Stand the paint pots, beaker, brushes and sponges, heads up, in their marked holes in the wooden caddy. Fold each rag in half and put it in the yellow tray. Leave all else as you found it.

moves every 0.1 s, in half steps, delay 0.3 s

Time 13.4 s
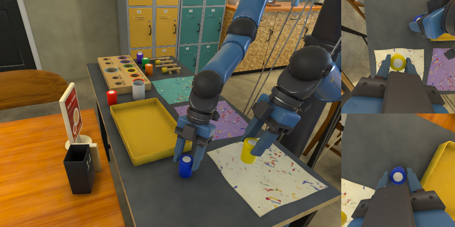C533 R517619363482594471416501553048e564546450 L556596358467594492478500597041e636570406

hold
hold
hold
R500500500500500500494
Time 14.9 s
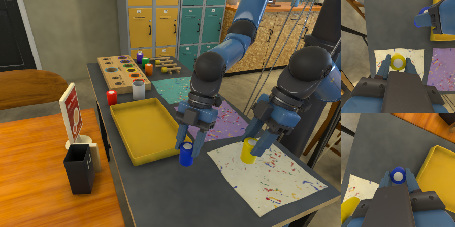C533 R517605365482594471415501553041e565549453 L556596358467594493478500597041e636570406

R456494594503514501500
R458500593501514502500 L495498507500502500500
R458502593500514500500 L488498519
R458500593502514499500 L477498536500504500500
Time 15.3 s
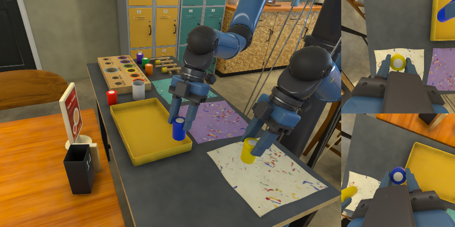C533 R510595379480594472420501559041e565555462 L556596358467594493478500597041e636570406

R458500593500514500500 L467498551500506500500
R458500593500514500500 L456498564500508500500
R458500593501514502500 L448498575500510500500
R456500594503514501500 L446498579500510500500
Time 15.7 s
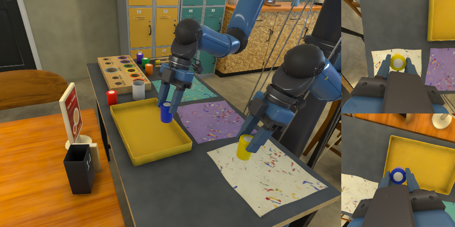C533 R501595400477594474426501568041e565560473 L553596362467594493479500598041e636570406

R458500593502514499500 L446496579501510502500
R457498591500512500500 L444496580501510502500
R460500592501512502500 L444496580501508502500
R460498592501514502500 L445498582500508500500
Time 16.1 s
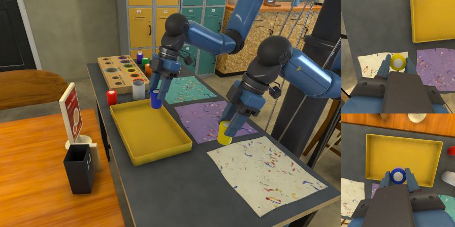C533 R491595421474594477434500575041e566563482 L542596378467594495486501599041e632570405

R458498593500514500500 L445498582500510500500
R458500593500514500500 L445496582503510501500
R460500592500514500500 L446496579503510501500
R460498592503514501500 L446496579500510500500
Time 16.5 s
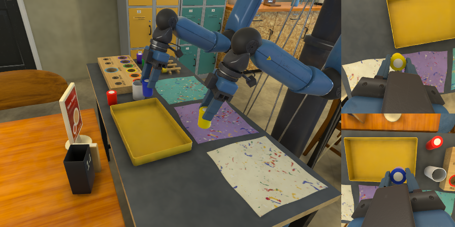C533 R482595441472594480442500581041e565564489 L530595396466594497492501600041e624569405

R457498591503514501500 L447496576500510500500
R459498590500512500500 L453496568501508502500
R461498589500512500500 L463498556501506502500
R466498579501512502500 L476498539
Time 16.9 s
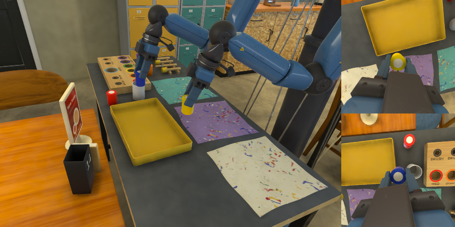C533 R473595462470594483451500587041e563564495 L518595414466594499500501600041e612567408

R472498564501510502500 L485496522500504500500
R482498545500508500500 L494498510
R488498527
R495498512
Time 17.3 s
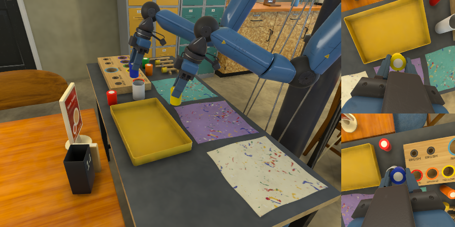C533 R464595481469594486459500591041e558563500 L509595426466594501504500600041e604564412

hold
L500498500
R500498500
hold
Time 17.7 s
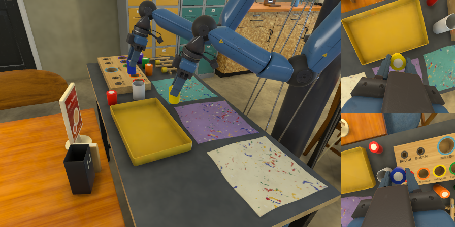C533 R461595488468594487462500592041e556562502 L508595428466594502506500600041e603563412

hold
hold
L501498497
R502498499
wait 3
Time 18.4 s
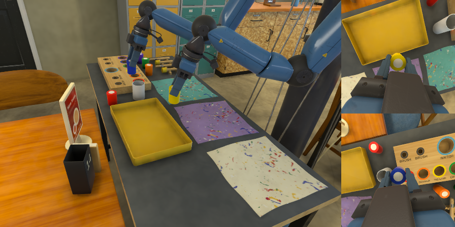C533 R461595488468594487462500592041e556562502 L508595427466594502506501600041e603563412

B501498499
B502489495
B504477490
B506465486
B507455482
B508448478
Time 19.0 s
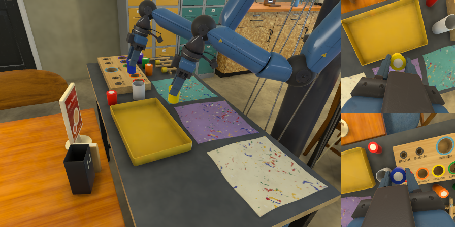C533 R460594490468594487463500593041e555562504 L507594429466594502507500600041e601563414

L498500505 B508445476
B508444476
B508446478
B508451480
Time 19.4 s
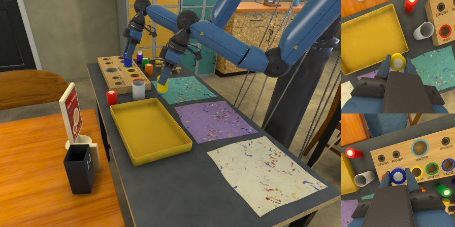C533 R451595516468594489468500595041e547562524 L495595453466594504512500599041e588563432

B507457482
B505467485
B503478490
B502490495
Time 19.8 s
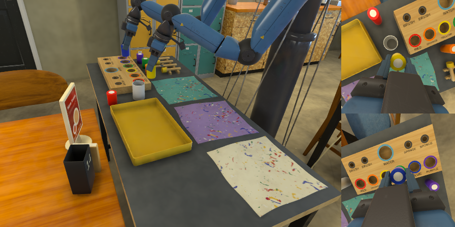C533 R443595549467594491474501597041e539562550 L482595483467594506519501598041e574563455

R504492491503502501500
L504498491503500501500
hold
L499498503
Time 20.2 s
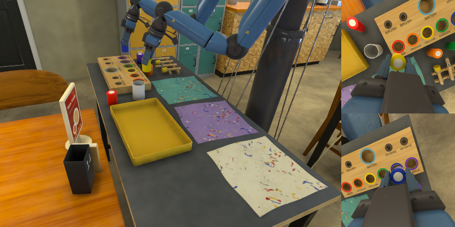C533 R439595565467594491477501597041e536562562 L476595498467594506522501598041e568563466

hold
hold
hold
hold
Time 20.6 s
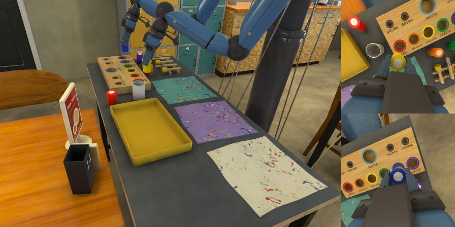C533 R440594563467594493478499598041e536562562 L477595496467594508522500598041e568564466

R502504496
R501514497
R500526496
R501536493
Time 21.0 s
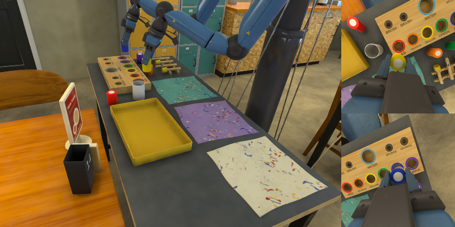C533 R440595564467594493478500598041e536562562 L477595497467594507522500598041e568563466

R500538491
R500536491
R501528493
R502518495
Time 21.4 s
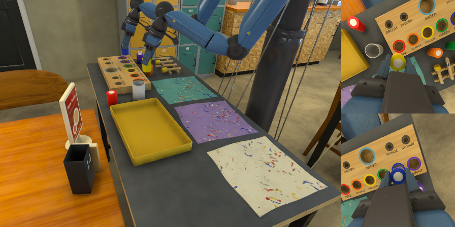C533 R440600563467594493478500598041e537563561 L477595497467594507522500598041e568563466

R502508499
hold
hold
hold
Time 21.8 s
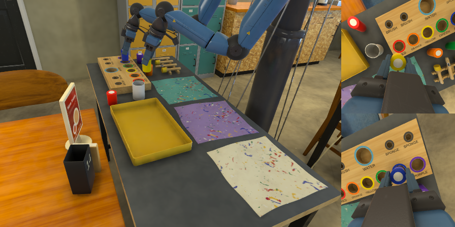C533 R440607561467594493478500598041e538563561 L477595497467594507522500598041e568563466

hold
hold
hold
R501498502
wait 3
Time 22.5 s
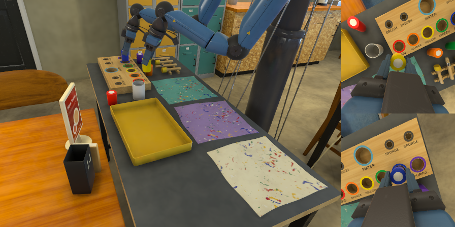C533 R440607561467594493478500598041e538563561 L477595497467594507522500598041e568563466

R500502500
R501506502497500499500
R501508502
R500510500
R500510500
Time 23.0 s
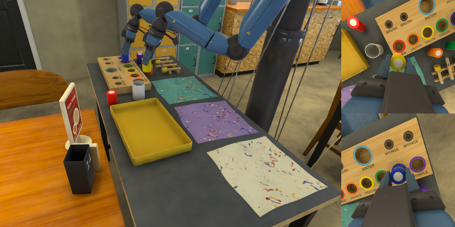C533 R440608561467594492478500598041e538563561 L477595497467594507522500598041e568563466

R500510500
R500510500
R500510500
R503510501
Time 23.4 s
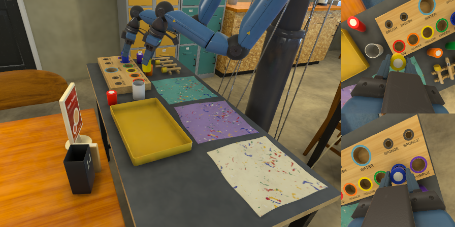C533 R440610562467594492478501598041e538563561 L477595497467594507522500598041e568563466

R503510501
R500510500
R500508500
R500508500
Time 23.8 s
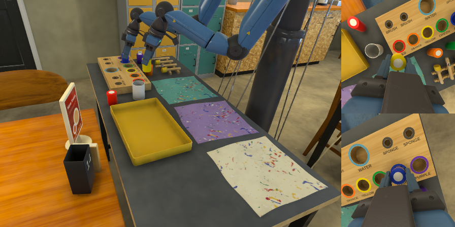C533 R440613562467594492478501598041e539563561 L477595497467594507522500598041e568563466

R502510499
R502510499
R500512500
R500500500500500500500
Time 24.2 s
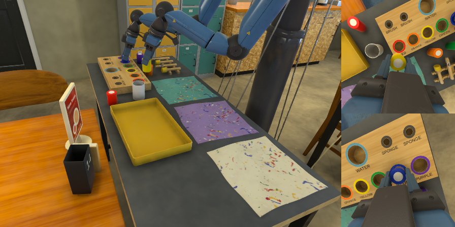C533 R440615562467594492478501598041e539563561 L477595497467594507522500598041e568563466

hold
R498500501
hold
hold
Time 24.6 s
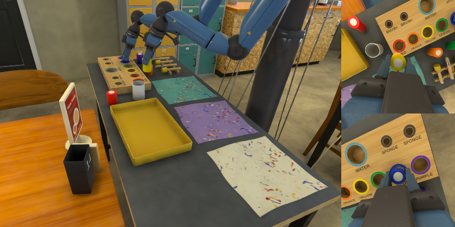C533 R440615562466594492478501598041e539563561 L477594497467594507522500598041e568563466

hold
R502500499500500500516
R500500500
hold
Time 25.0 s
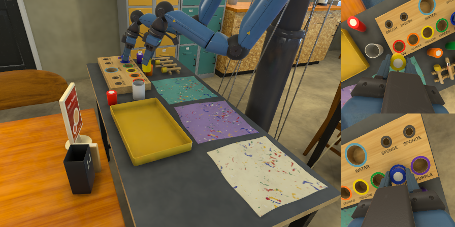C533 R439615562467594492478501598041e539563561 L477595497467594507522500598041e568563466

hold
hold
hold
hold
R502492499
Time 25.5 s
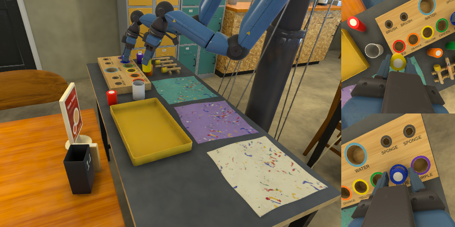C533 R440615562467594492478501598057e539563561 L477595497467594507522500598041e568563466

R502482499
R501464502
R502446503500500500503
R517450522500504500500
R541470548500512500500
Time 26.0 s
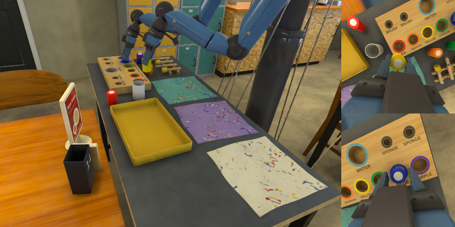C533 R440614562467594492478501598057e539564561 L477595497467594507522500598041e568563466

R556490567500516500500 L497498506
R560502574502516499500 L493498516500502500500
R555510568502514499500 L482500529
R544518553500512500500 L470504545500504500500
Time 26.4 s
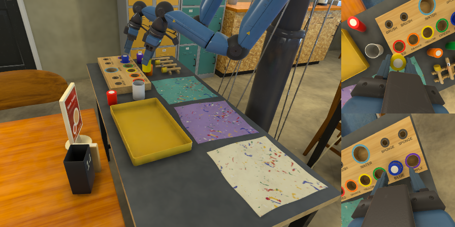C533 R444604567466594493482501598060e542565562 L477595497467594508522500598041e568563466

R530526536500508500500 L457504561500506500500
R516534521502504499500 L449504572501508502500
R507540508502502499500 L447504581501508502500
R502544503 L445504582501508502500
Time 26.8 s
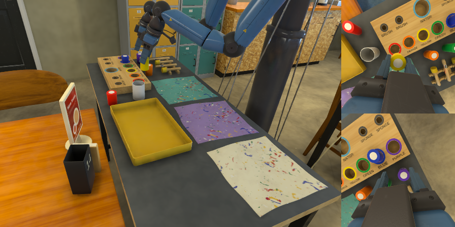C533 R456606581466594497493501600060e552567564 L473595503467594508524500597041e563561469

R501538502 L449508577501508502500
R502528499 L459514565500508500500
R502516499 L470524545
R502506499 L483536526503502501500
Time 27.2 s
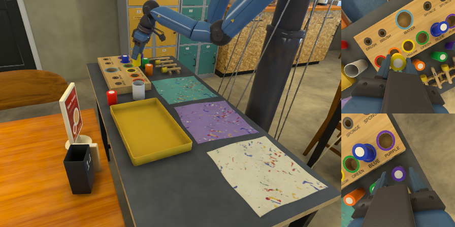C533 R458615584466594498495500600060e554568564 L461597520467594510529500596041e551552479

L493538513503502501500
L499530503
L500520500
hold
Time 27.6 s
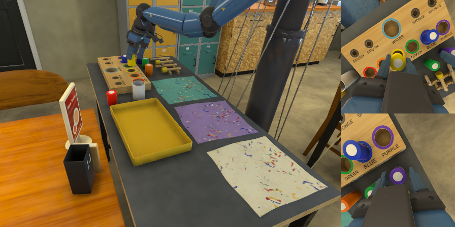C533 R458619584466594498495500600060e555568564 L453603531468594511533500594041e542543486

hold
hold
hold
L502502499
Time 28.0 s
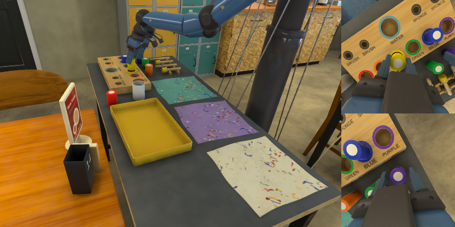C533 R458619584466594499495500600060e555568564 L453607531468594512533500594041e542542486

L500506500
L500508500
L500510500
L500510500
L500508500
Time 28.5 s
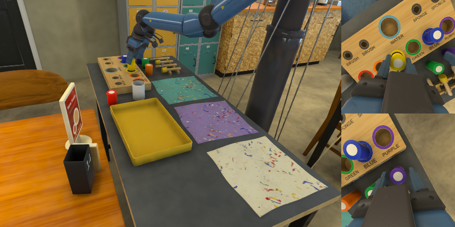C533 R458619584466594499495500600060e555568564 L453608531468594512533500594041e542542486

L500510500
L500510500
L502510499
L502510499
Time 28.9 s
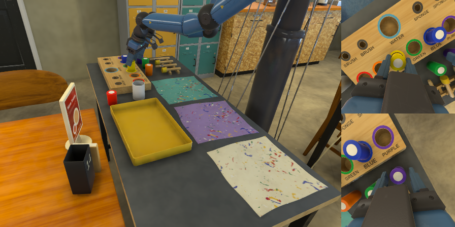C533 R458619584466594499495500600060e555568564 L453610531468594512533500594041e541541486

L500510500
L500510500
L500510500
L500508500
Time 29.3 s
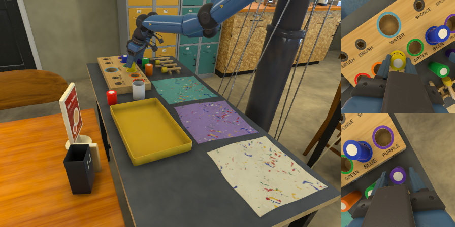C533 R458619584466594499495500600060e555568564 L453613531468594512533500594041e541540487

L500506500
hold
L502504499
hold
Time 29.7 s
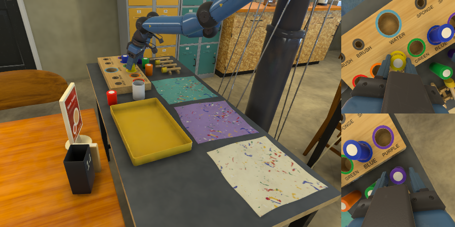C533 R458619584466594499495500600060e555568564 L453615531468594512533500594041e540539487

hold
R500500500500500500494
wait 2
R500500500500500500494
R500500500500500500494
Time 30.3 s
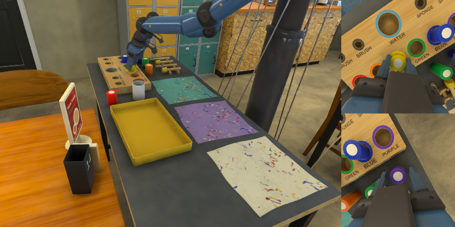C533 R458619584466594499495500600060e555568564 L453615531468594512533500594041e540539487

R500500500500500500494
R500500500500500500494
R500500500500500500494
R498500501499500498494
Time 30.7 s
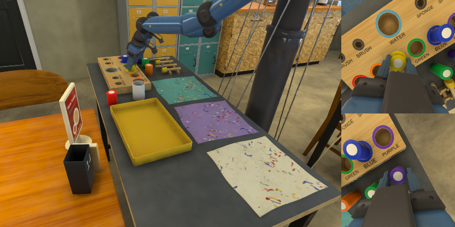C533 R458619584466594499495500600048e555568564 L453615531468594512533500594041e540539487

hold
R500500500500500500494
hold
hold
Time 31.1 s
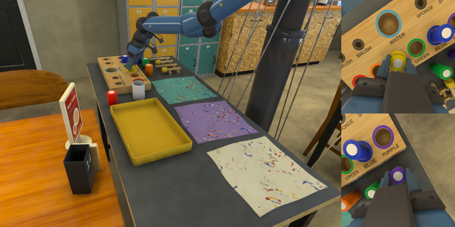C533 R458619584466594498495500600041e555568564 L453615531468594512533500594041e540539487

hold
hold
R497500499
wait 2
L500500500
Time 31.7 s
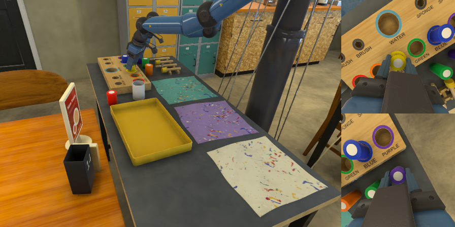C533 R458619584466594498495500600041e555568564 L453615531468594512533500594041e540539487

hold
hold
hold
hold
L500500500500500500516
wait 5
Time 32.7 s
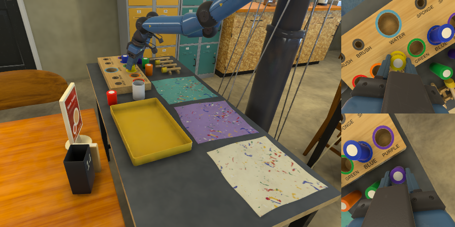C533 R458619584466594498495500600041e555568564 L453615531468594512533500594041e539539487

L500496500
L502486499
L502470499
L499448498
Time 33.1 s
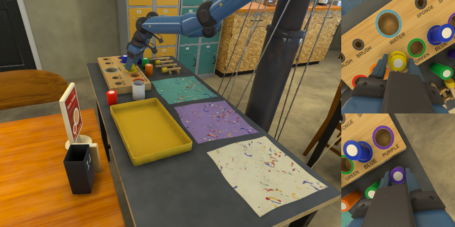C533 R458619584466594498495500600041e555568564 L453615531468594512533500594057e539539487

R500496500 L498444480500496500503
R500486500 L494458444500492500500
R500466500 L489478412500488500500
R501446497 L486492398500484500500
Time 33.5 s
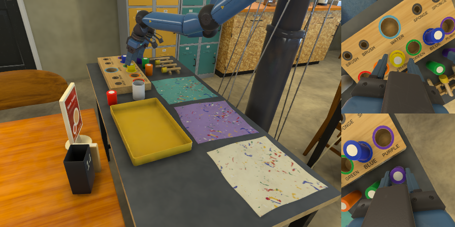C533 R458619584466594498495500600041e555568564 L453607530468594512533500594057e541542486

R488438495 L487500395500484500500
R459444489 L487502395497484499500
R433462483 L486502398497484499500
R414484478 L486502398500484500500
